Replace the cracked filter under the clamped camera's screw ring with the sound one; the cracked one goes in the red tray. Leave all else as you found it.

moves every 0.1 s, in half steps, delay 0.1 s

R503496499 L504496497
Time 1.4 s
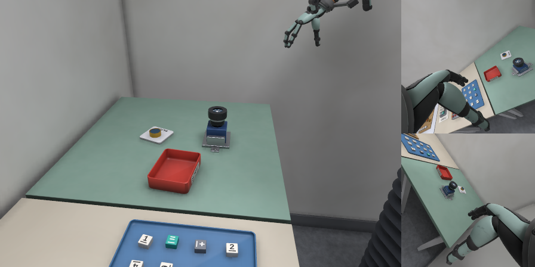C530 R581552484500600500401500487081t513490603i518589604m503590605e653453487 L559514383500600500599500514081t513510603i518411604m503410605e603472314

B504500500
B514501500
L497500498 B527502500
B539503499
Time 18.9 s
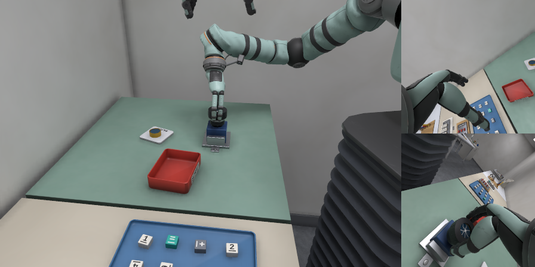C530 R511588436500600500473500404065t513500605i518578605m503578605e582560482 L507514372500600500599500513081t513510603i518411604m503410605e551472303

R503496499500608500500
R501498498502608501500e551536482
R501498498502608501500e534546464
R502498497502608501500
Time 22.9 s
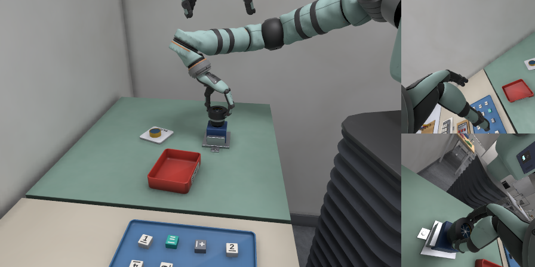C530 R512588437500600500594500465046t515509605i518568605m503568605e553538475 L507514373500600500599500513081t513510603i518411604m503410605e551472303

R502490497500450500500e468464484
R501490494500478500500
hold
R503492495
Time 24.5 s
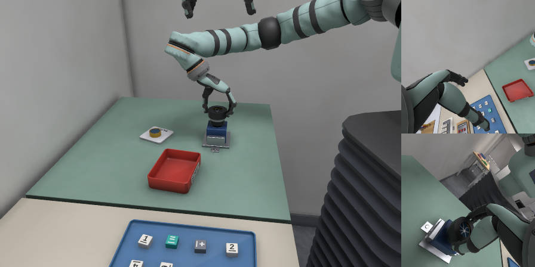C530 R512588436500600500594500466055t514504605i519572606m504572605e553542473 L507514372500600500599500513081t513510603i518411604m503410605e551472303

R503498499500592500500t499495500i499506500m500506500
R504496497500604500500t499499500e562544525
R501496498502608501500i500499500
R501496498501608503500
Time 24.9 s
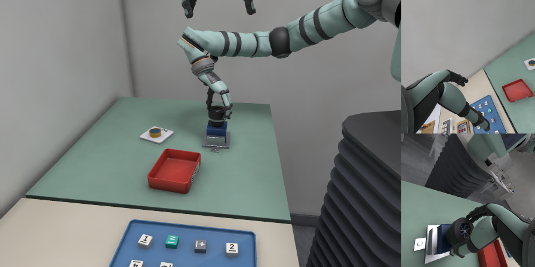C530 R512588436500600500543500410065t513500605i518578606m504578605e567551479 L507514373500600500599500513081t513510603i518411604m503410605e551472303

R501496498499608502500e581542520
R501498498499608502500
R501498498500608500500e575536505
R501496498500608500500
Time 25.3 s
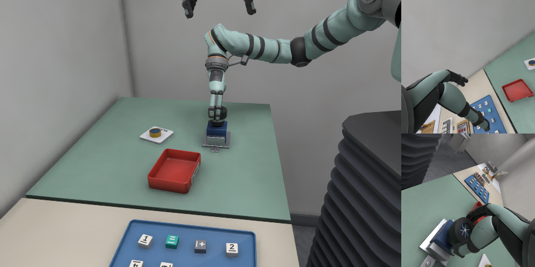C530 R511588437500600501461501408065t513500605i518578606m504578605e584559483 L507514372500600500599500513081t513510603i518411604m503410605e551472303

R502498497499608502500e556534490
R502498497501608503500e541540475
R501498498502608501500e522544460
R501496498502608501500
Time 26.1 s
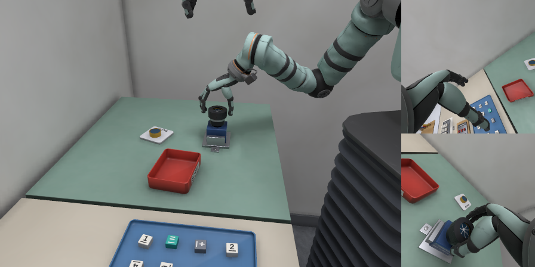C530 R511588437500600499413500550065t513500605i518578606m504578605e590580455 L507514372500600500599500513081t513510603i518411604m503410605e551472303

R503496495503602499500
R504496493504584497500
R504496493504560497500
R502496492504530497500
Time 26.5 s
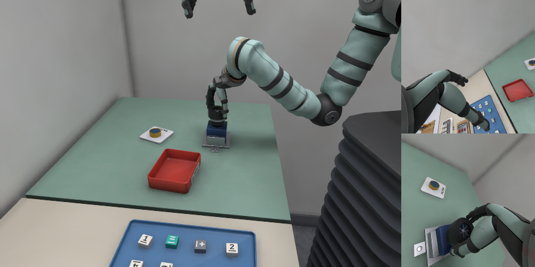C530 R511588437500600499461501592065t513501605i518578606m504578605e584584425 L507514372500600500599500513081t513510603i518411604m503410605e551472303

hold
hold
hold
R501498498t500504500i500497500m500496500
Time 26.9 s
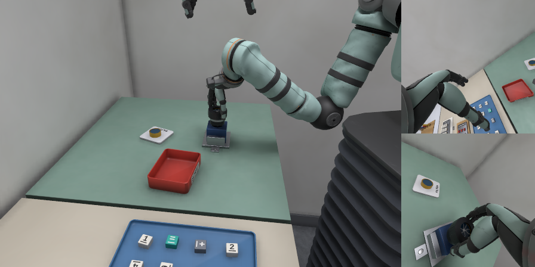C530 R511588437500600500464500593065t513501605i518578606m504578605e583583423 L507514372500600500599500513081t513510603i518411604m503410605e551472303

R501498498500494500500t500509500i500492500m500490500
R503496499500476500500t500512500i500489500m500488500
R503496499500456500500t500511500i500490500m500493500e516504570
R500496500500432500500t500498500i500496500m500498500
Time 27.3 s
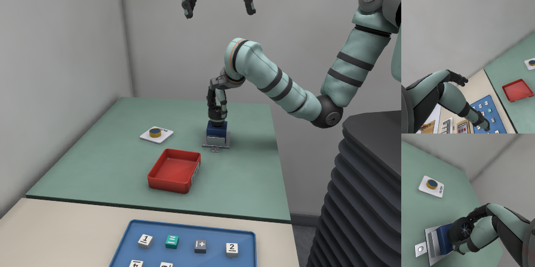C530 R511588437501600501448500586049t513508605i518569606m504569605e585584431 L507514372500600500599500513081t513510603i518411604m503410605e551472303

R500496500500410500500t500505500m500498500
R501496498498396499500t501518498i499491499m500494499e528460669
R501498498498390499500t502530494i499484497m500491498
R503496499498388499500t502531493i499483496m500490497
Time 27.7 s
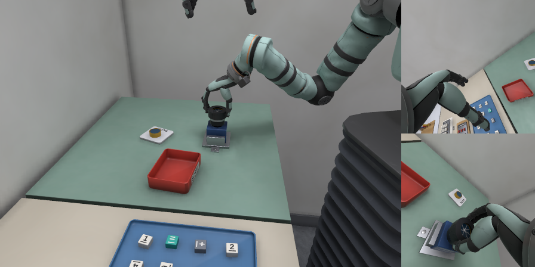C530 R511588437501600501404500527047t513508605i517567605m503567605e591576465 L508514372500600500599500513081t513510603i518411604m503410605e551472303

R502496497498388499500t501532492i500481496m500488497e518432604
R502496497497388501500
R501496498497390501500e489446553
R501494498498390499500t502530493m501489498e469456531
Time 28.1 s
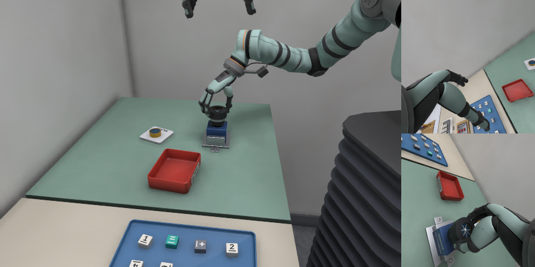C530 R511588436500600501416501446046t513509604i518568605m503567605e592562483 L507514373500600500599500513081t513510603i518411604m503410605e551472303

R501494498498390499500t501528494i499483497
R501494498498390499500t501526495i499484497m501490498e436468504
R502494497498390499500t501524496i499486498m501491499
R502492497500388500500t501522496i499487498
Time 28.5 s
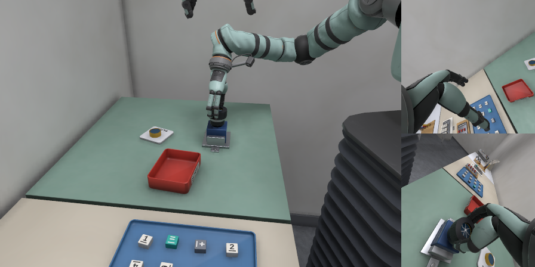C530 R512588436500600500484500401046t513509605i518567605m503567605e580554485 L507514372500600500599500513081t513510603i518411604m503410605e551472303

R502492497499388502500m501492498e413468472
R502492497498390499500t500521496i500488498e415468464
R502492497500388500500t500523496i500487498e416462462
R502490497502388501500t500525495i500486498m500491498e421452465
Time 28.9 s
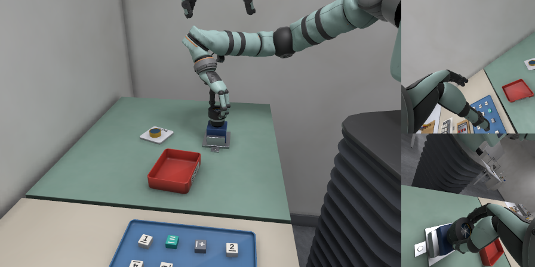C530 R512588436500600499564500423046t513508604i518567605m503567605e562547478 L507514373500600500599500513081t513510603i518411604m503410605e551472303

R502490497500392500500t500527495i499485498e426436473
R501490498500408500500t500528494e441432479
R501490498500430500500i499484497m501491498e458448481
R502490497500462500500t500527495e476472486
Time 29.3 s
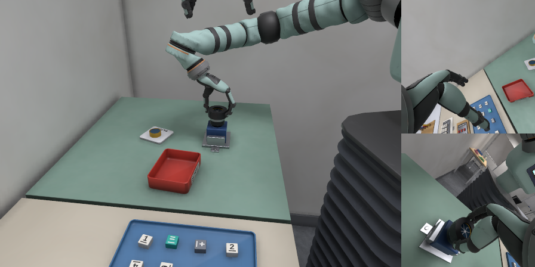C530 R512588437500600499598500482046t514509604i518568605m503567605e550535474 L507514372500600500599500513081t513510603i518411604m503410605e551472303

R502490497500488500500e490488494
Rt499525495i499484497
Ri499485498
Rt499523496i499486498m500491498
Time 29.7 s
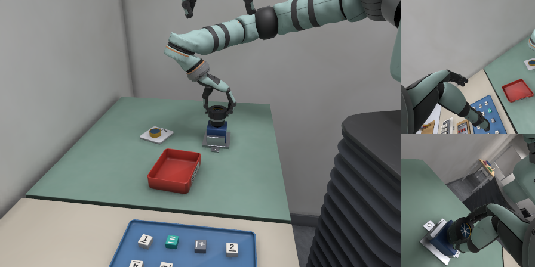C530 R512588437500600499599499487046t513509604i518568605m504567605e549534474 L507514373500600500599500513081t513510603i518411604m503410605e551472303

Re500510496
Re505524491
Rt499521496i499486498e506528490
Rt500510499i500494499m500496499
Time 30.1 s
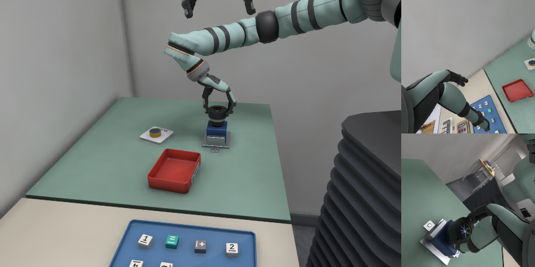C530 R512588437500600499599499487046t513509604i518568605m503568606e550538473 L507514373500600500599500513081t513510603i518411604m503410605e551472303

R502492497502502501500t500499500i501500500m501500500e501512494
R502494497i500501500m500501500
R504496497500502500500t500498500i500501500m500501500
R503498499500516500500t500498500i499502500m500502500
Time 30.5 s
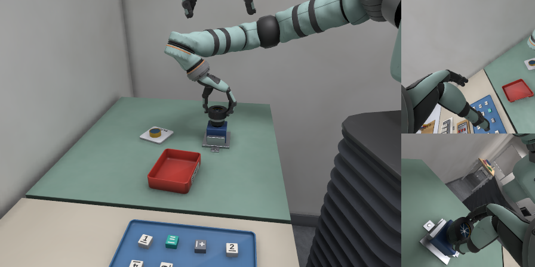C530 R512588436500600499599500485050t513507604i519570605m503569606e551540472 L507514372500600500599500513081t513510603i518411604m503410605e551472303

R503500499500536500500t500497500i500503500m500503500
R503498499500560500500t500492500i500508500m500508500
R503498499500582500500t500494500i500507500e541538516
R502496497500596500500i499504500
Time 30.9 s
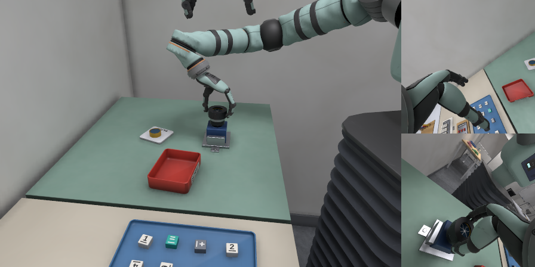C530 R512588436500600500583500444063t513501605i518577606m503576606e557545475 L507514372500600500599500513081t513510603i518411604m503410605e551472303

R502496497500604500500t499500500
R503498499502608501500t500501500e575546526
R503498499502608501500
R501496498499608502500
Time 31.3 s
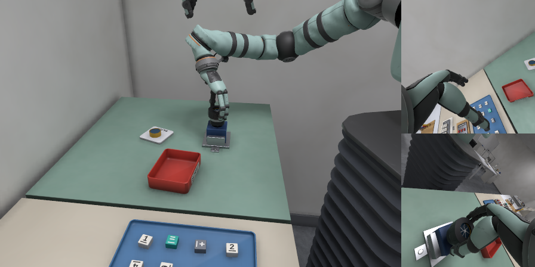C530 R512588436500600501515501401064t513501605i517578606m503577606e573554481 L507514372500600500599500513081t513510603i518411604m503410605e551472303

R499496497499608502500e579538510
R501498498499608502500
R501498498499608502500e566534493
R501496498500608500500e549538481
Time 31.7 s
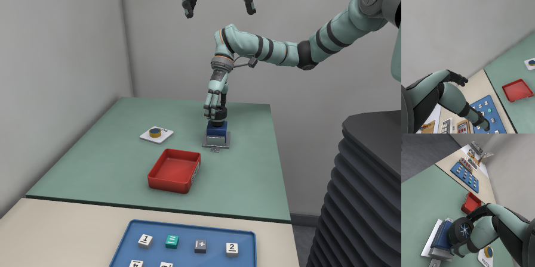C530 R511588437500600500436500423064t513501605i517578606m503577606e589562482 L507514372500600500599500513081t513510603i518411604m503410605e551472303

R502498497500608500500e533540470
R502498497502608501500e516546454
R501498498502608501500
R502498497502610501500e482560408
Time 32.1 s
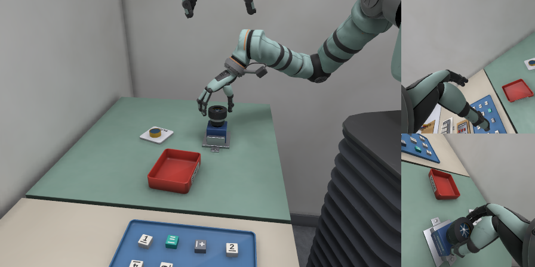C530 R511588437500600499400500496064t513501605i517578606m503577606e594571473 L507514372500600500599500513081t513510603i518411604m503410605e551472303

R502498497503610499500
R502496497503610499500
R503496495503608499500
R504496493504596497500
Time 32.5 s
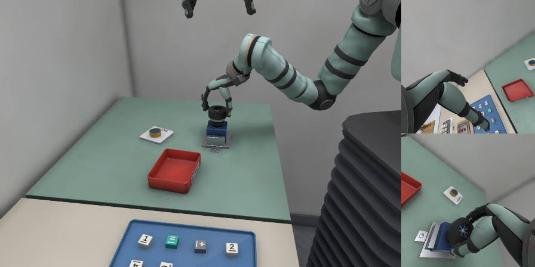C530 R511588438499600498432501573064t513501605i517578606m503577606e588584441 L507514372500600500599500513081t513510603i518411604m503410605e551472303

R504496493504576497500
R504496493504548497500
R501496494504518497500
hold
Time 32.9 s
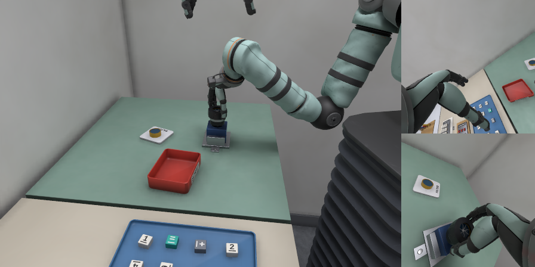C530 R511588437500600500465500594064t513501605i517578606m503577606e583583423 L507514372500600500599500513081t513510603i518411604m503410605e551472303

hold
hold
hold
hold
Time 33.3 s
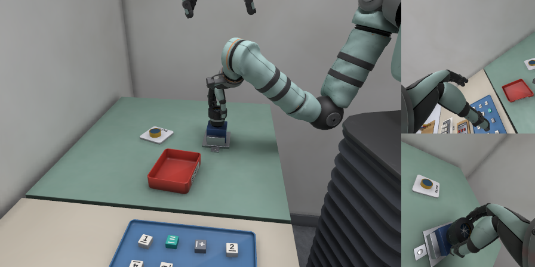C530 R511588437501600500464500593064t513501605i517578606m503577606e583583423 L507514372500600500599500513081t513510603i518411604m503410605e551472303

hold
hold
Rt500503500i500498500m500497500
R501498498500494500500t500509500i500492500m500492500
R501498498500476500500t500512500i500489500m500488500e508504539
